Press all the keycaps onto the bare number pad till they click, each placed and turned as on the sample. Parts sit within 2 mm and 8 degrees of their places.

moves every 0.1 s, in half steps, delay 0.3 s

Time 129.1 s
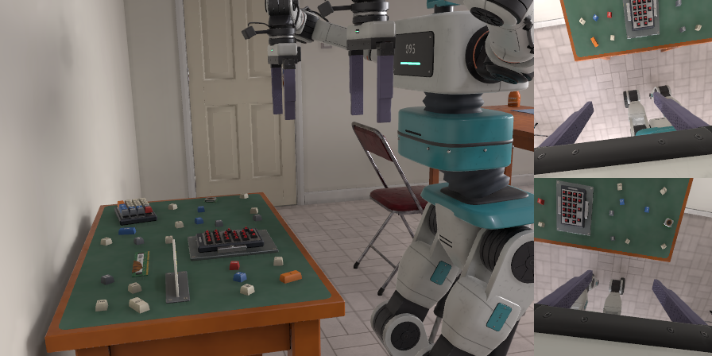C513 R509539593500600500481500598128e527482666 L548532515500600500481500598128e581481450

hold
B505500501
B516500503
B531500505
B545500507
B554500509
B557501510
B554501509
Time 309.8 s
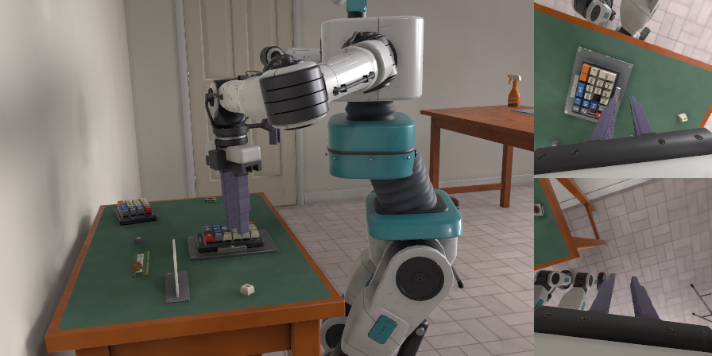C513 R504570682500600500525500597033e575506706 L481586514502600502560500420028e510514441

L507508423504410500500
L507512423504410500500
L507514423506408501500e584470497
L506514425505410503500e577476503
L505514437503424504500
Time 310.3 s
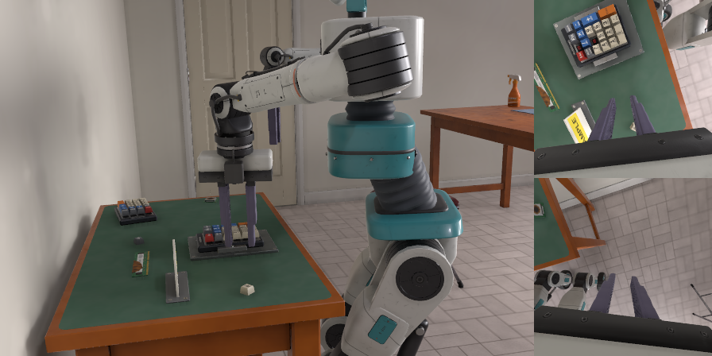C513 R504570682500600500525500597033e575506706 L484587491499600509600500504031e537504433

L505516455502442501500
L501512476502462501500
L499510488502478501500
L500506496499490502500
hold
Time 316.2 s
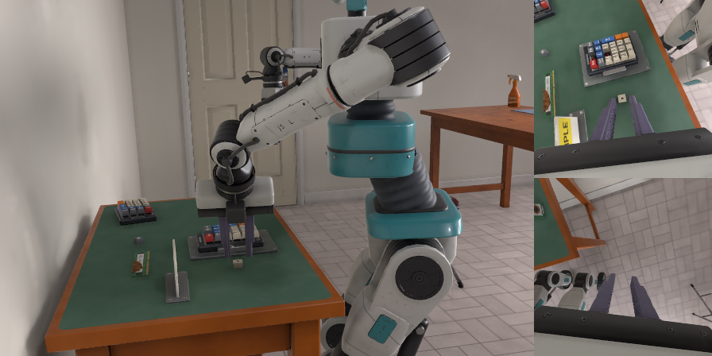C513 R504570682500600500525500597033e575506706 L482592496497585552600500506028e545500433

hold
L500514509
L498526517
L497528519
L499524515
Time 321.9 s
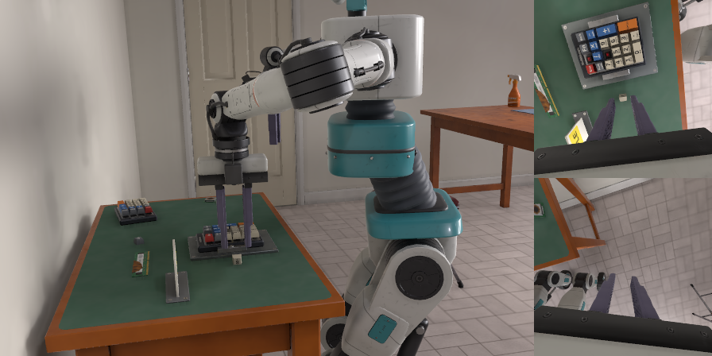C513 R504570682500600500525500597033e575506706 L481591504500600501599500510033e516508439

L499500502
hold
hold
hold
L502500492515498501500
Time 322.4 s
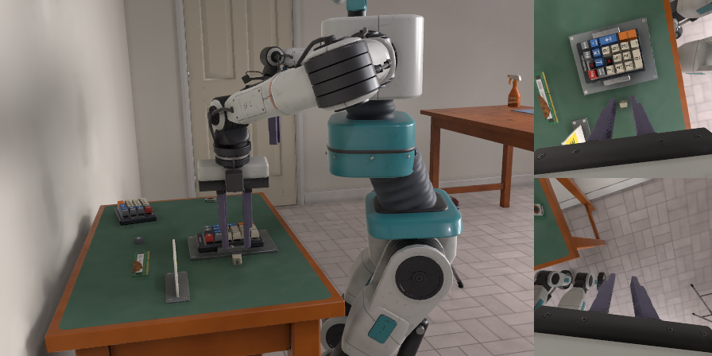C513 R504570682500600500525500597033e575506706 L481592506498599515599500510030e524508436

L504500484532498503500
L505500478538498504500
L502500479538498505500
L502500479538498505500
L503500481533498505500
L500512496521498504500
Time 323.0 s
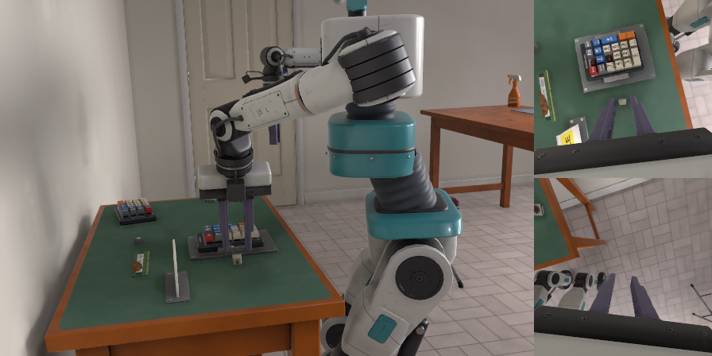C513 R504570682500600500525500597033e575506706 L481592504497595530599499511030e537506433

L498524513508500502500
L497528519
L499524515
L499516511
L497508505
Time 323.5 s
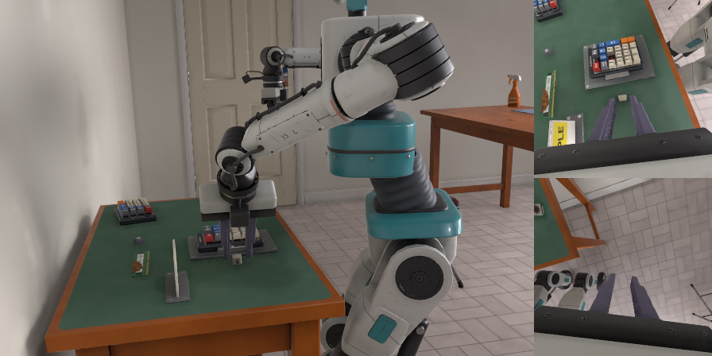C513 R504570682500600500525500597033e575506706 L482594500493584554599500513030e545504432

L499504502
hold
hold
L500500500500500500486
hold
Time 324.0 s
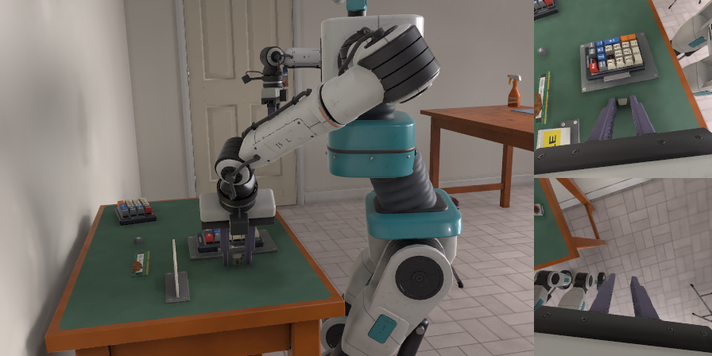C513 R504570682500600500525500597033e575506706 L481598503493584554599500513030e541505432

hold
hold
L500498500498500499497
L501498503484500496500
L501496503469500495500
L501498503462500495496
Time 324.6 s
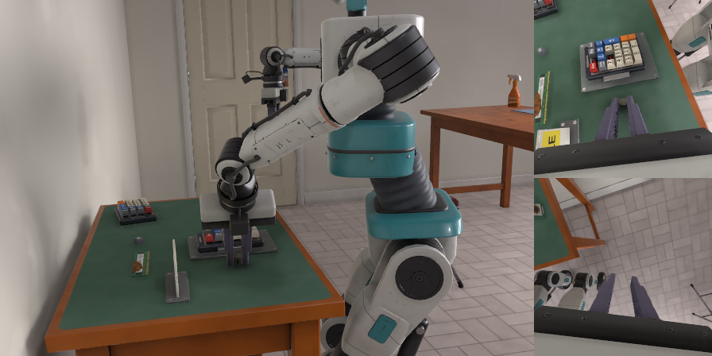C513 R504570682500600500525500597033e575506706 L481598504493584554599500513017e541505432

L499498502462500495509
L496498503462500495500
L498500504462500495500
L499500502462500495500
L499500502462500495500
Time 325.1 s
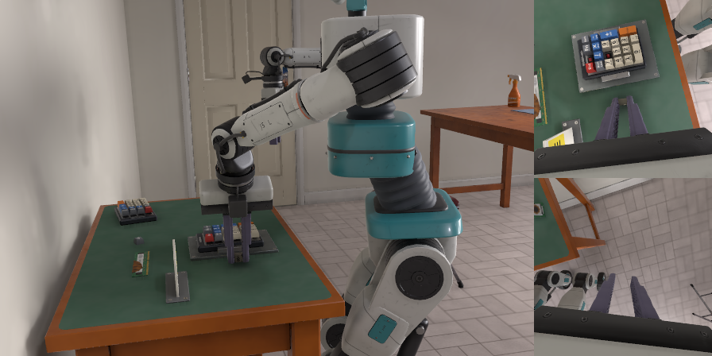C513 R504570682500600500525500597033e575506706 L481598504496594534599499512017e533507433

L498500504462500496500e402512545
L500500504462500496500
L499500502462500495500
L501500503463500493500
L501500503462500495500
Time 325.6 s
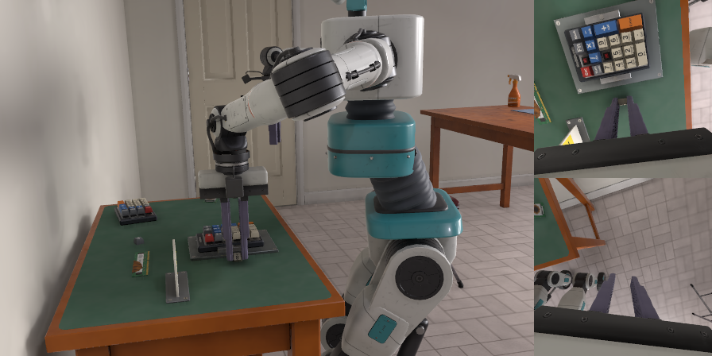C513 R504570682500600500525500597033e575506706 L481598505501600496599500513017e510511442

L501502503462500495500
L501504503462500495500
L500504504464500495510e442512580
L501502503479500498508
L499500502494500499500
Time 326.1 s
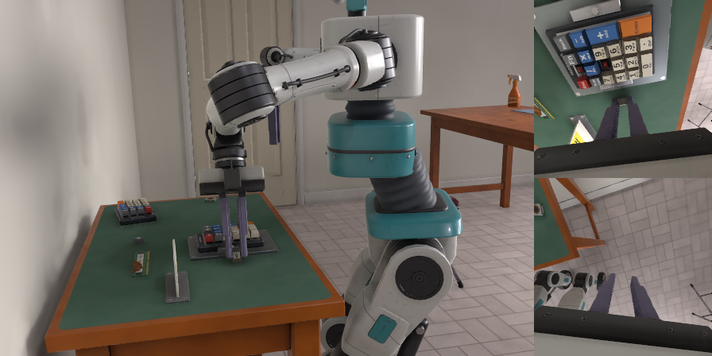C513 R504570682500600500525500597033e575506706 L481598506505592461599500513017e487515460

hold
hold
L499492506e496488504
L498480513500500500508e489478513
L499470520e485466517
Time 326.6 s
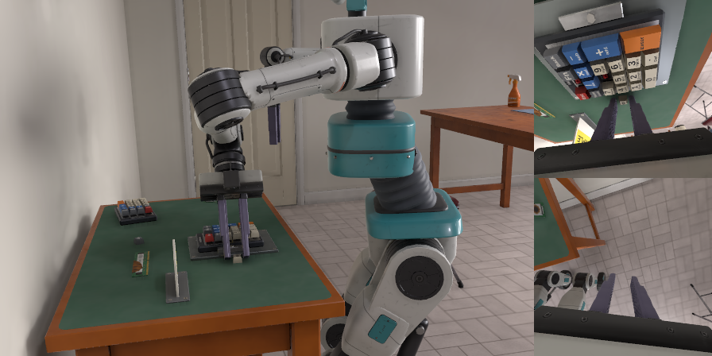C513 R504570682500600500525500597033e575506706 L481598506507584446599500513025e479517472

L498468521503500499500e487460518
L499480511517500502500e512468477
L500494500530500504500e539480430
L501500494536500505500
L501500494538500505500
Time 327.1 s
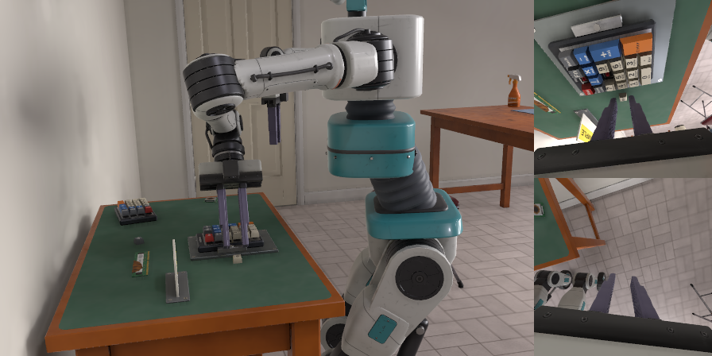C513 R504570682500600500525500597033e575506706 L481593509507584446599500513025e477510475

L501500494538500505500
L500498496538500505500
L500496496538500505500
L500496496536500505500
L499498497523500503500
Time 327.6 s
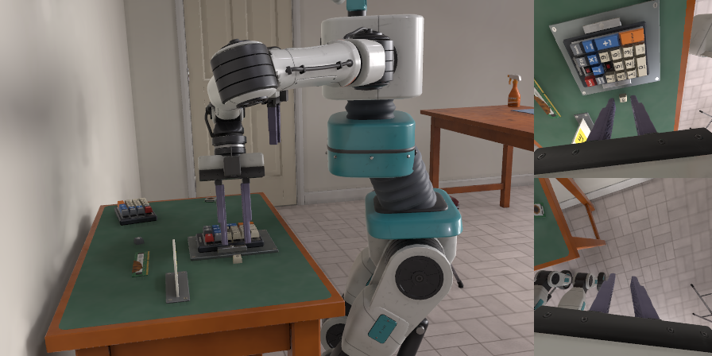C513 R504570682500600500525500597033e575505706 L481592509503596473599500513033e493507454

hold
hold
hold
L501500498
hold
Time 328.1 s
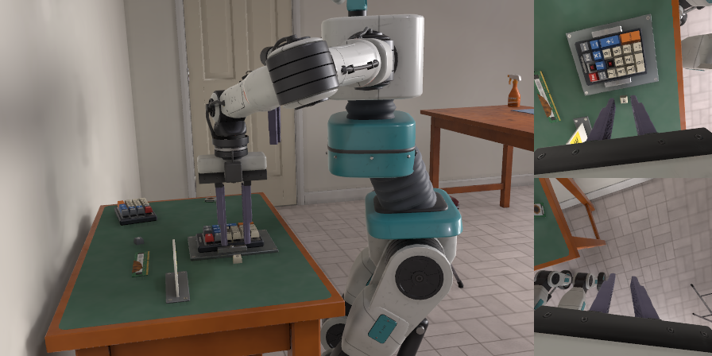C513 R504570682500600500525500597033e575505706 L480591508500600501599500513033e511507441

L501502503508500502497
L504506506523502503500
L504506506525502504500
L499502502514502503500
L499500502
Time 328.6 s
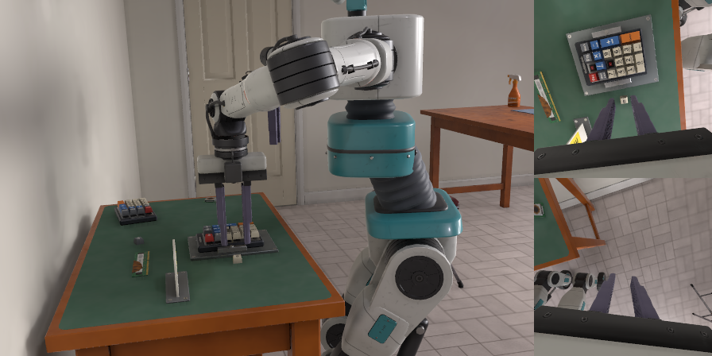C513 R504570682500600500525500597033e575505706 L480591508500600503599500513033e512507440

hold
hold
hold
hold
L500514500500504500496
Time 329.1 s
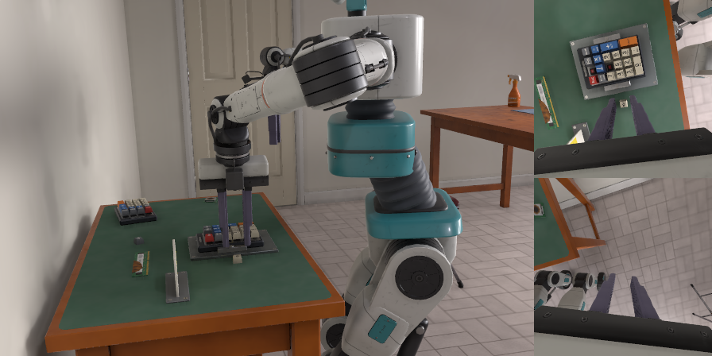C513 R504570682500600500525500597033e575505706 L481592509498599514599500511030e520507437

L500528500500506500500
L500530500500504500500
L500522500500502500500
L500514500
hold
L500502500
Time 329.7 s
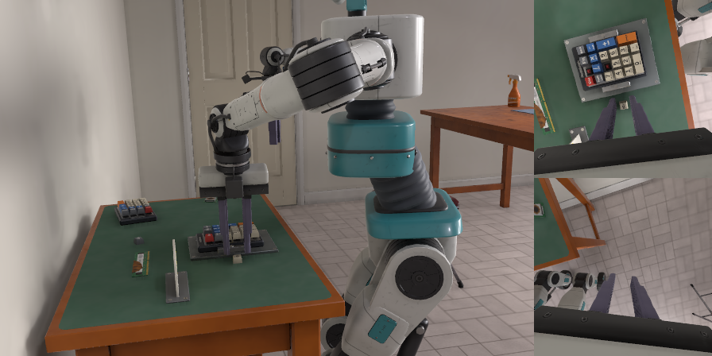C513 R504570682500600500525500597033e575505706 L481596509499599514600500508026e518508438

L500502500500500500488
hold
hold
L500500500
hold
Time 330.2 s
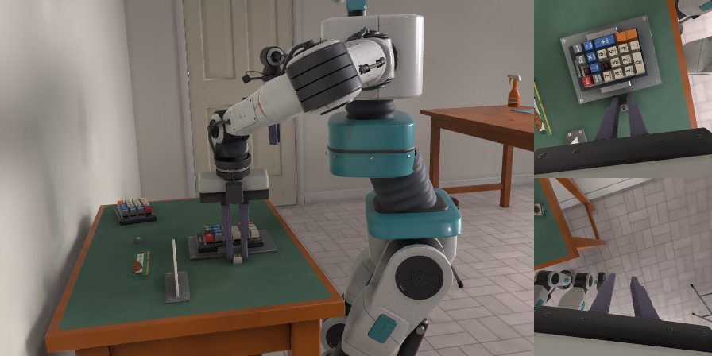C513 R504570682500600500525500597033e575505706 L481598509499599514600500508016e518509438

hold
L500482500
L500466500500504500500
L499460506500528500500
L499464515500554500500
L495468527500572500500
L494472535500580500500
L490480542500584500500
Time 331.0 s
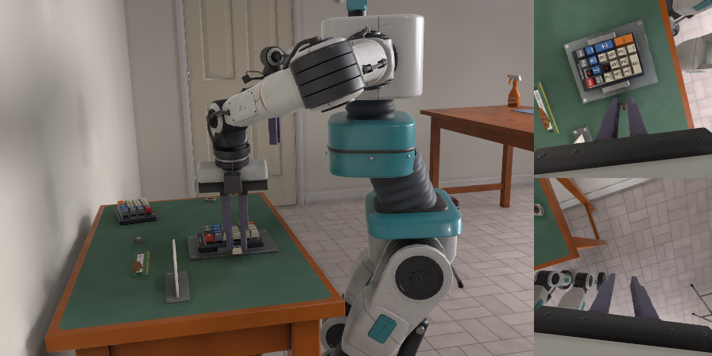C513 R504570682500600500525500597033e575505706 L481593510500599515600500499016e518508437

L489488548500586500500e422492544
L489496548500586500500
L488500546500582500500
L491506536500570500500
L495510524502554501500
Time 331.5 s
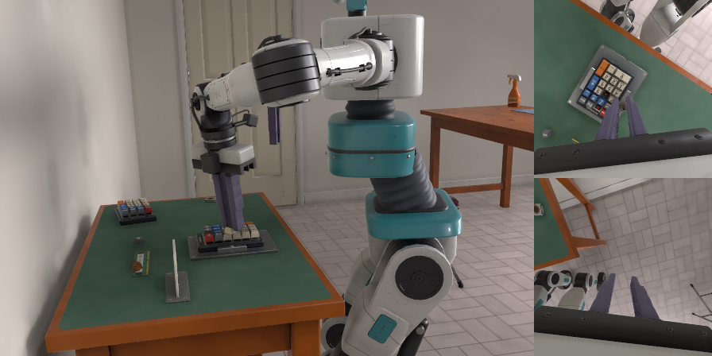C513 R504570682500600500525500597033e575506706 L479586520510599510572500431016e503507445

L496508512502536501500
L498506504500520500500
L499504502500510500500
hold
hold
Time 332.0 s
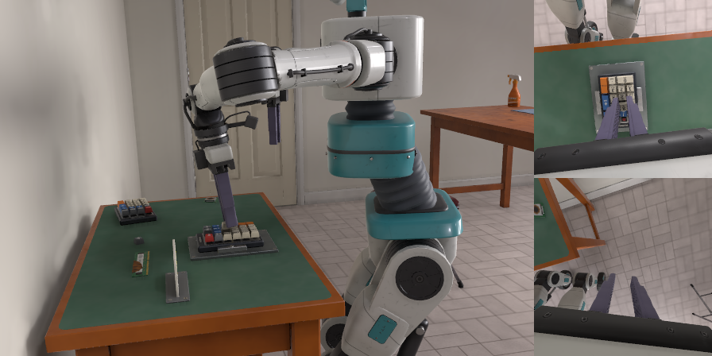C513 R504570682500600500525500597033e575506706 L477587528514599503522500402016e491507456

L502504501
L502508501
L500510500
L500508500
L500506500
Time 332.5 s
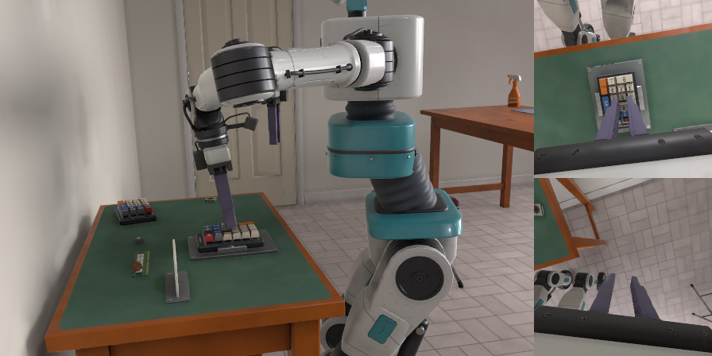C513 R504570682500600500525500597033e575506706 L477588528514599503518500402016e490508456

L500504500500500500506
hold
hold
hold
hold
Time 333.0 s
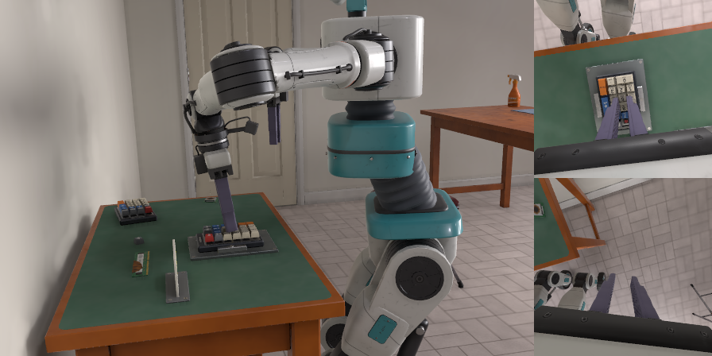C513 R504570682500600500525500597033e575506706 L477590528514599502518500402016e490508456

hold
L500500500499500502500
L490494497496500516500
L481490497495500529500e503482495
L487492498496500521500e502484496
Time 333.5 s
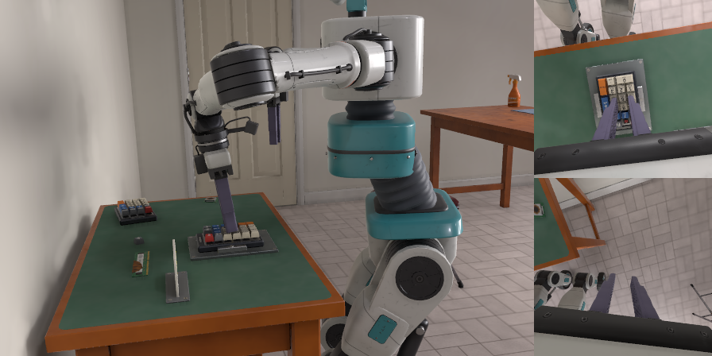C513 R504570682500600500525500597033e575506706 L477590528514599502518500402022e490508456

L496496500e501494498
Le501500498
L498500499500500500478
L500500500
hold
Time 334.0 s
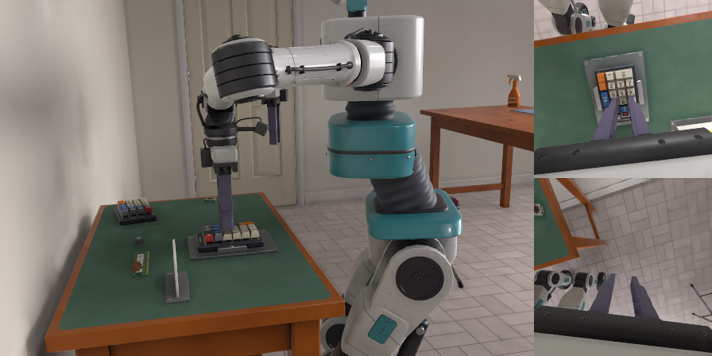C513 R504570682500600500525500597033e575506706 L475589528500600500518500402022e490506456

hold
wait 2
L500502500
L500506500
L500510500
L500514500
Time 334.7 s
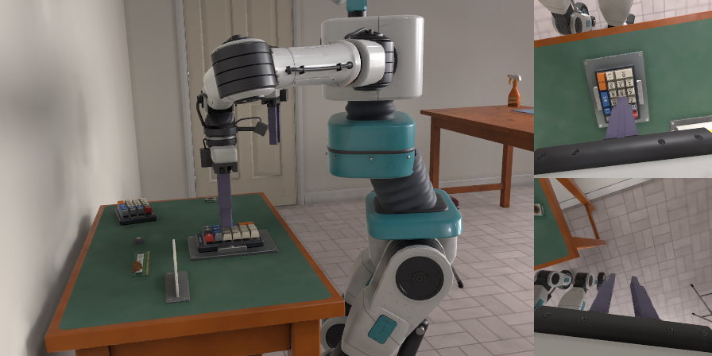C513 R504570682500600500525500597033e575506706 L475589528500600500518500402000e490506456

L501516498
L501518498
L501524498
L501524498
L501526498
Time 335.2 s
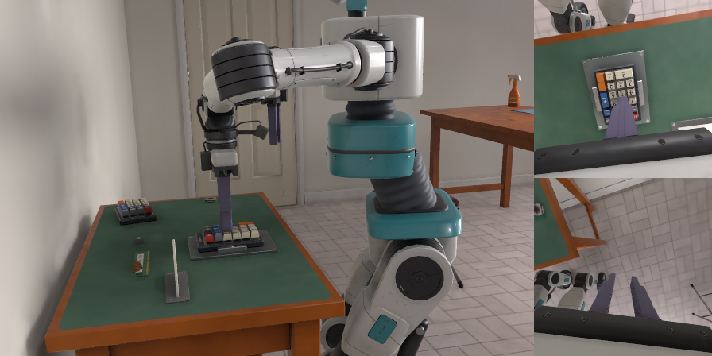C513 R504570682500600500525500597033e575506706 L474590528500600500518500402000e490507456

hold
hold
L501506498
L496486500500498500531
L472476506501492498500
L445476515502486496500
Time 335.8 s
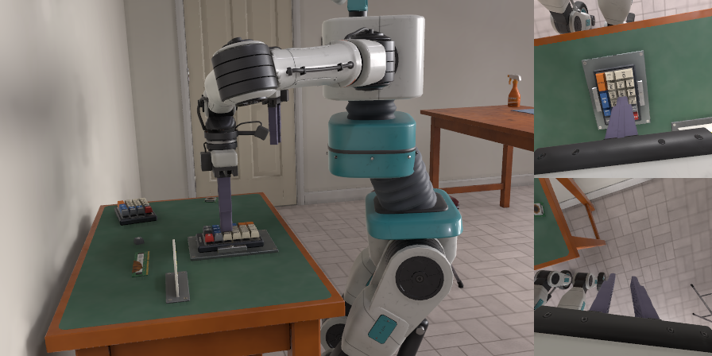C513 R504570682500600500525500597033e575506706 L475591528500600500517500402000e490507456

L419486522502480492500
L404492526502478492500
L396500528504476493500e461502552
L396506528504476493500e458500562
L396512528503476495500
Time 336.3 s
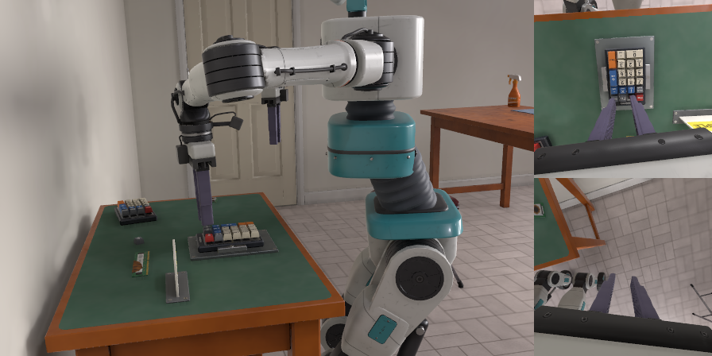C513 R504570682500600500525500597033e575506706 L461586532505600501529500404031e486506461

L399516528504478496500
L417518523504480496500
L438518516504484497500
L464516509502490501500
L483514503
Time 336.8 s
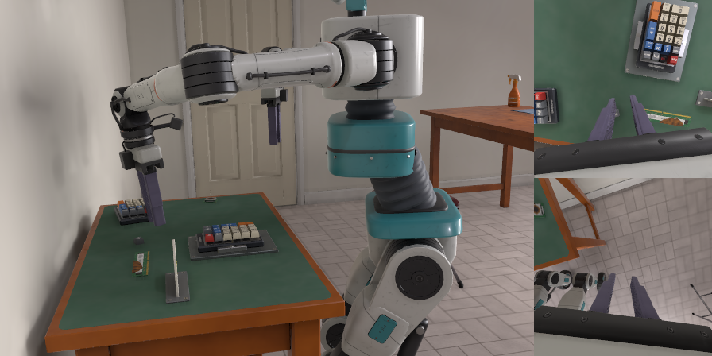C513 R504570682500600500525500597033e575505706 L434589539512599506549499413031e475508478

L493508501499498502500
hold
hold
hold
L501514498502502501495
